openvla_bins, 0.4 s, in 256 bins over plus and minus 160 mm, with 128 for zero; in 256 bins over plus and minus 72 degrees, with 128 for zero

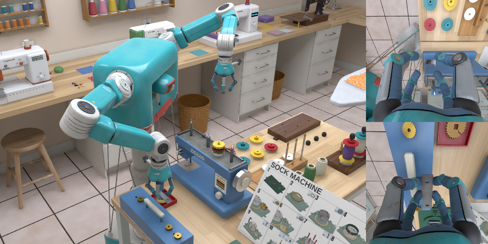R -83 263 1395, 1 88 48, 99 5 -11, 27, tips 0 -20 122, 20 0 122, 0 20 123, -19 0 123. L 183 -150 1699, 1 87 49, 99 6 -12, 41, tips 0 27 123, 28 0 124, 0 -27 123, -28 0 123. Base. Camera 1058, 0 -87 -49

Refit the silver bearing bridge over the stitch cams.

182 75 141 129 129 128 24 128 128 128 128 128 128 128 128 128 128 128 128 128 128 128 128 128 128 83 128 128 128 128 128 128 128 128 128 128 128 128 128 128 128
